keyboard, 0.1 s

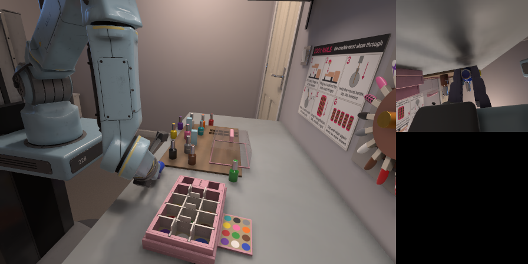R -104 317 466, 13 71 69, -98 -1 19, 15. Base. Camera 342, 2 36 93, 100 -6 0

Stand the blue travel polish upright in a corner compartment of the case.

> d3 r17 s5 k1 q1 x15
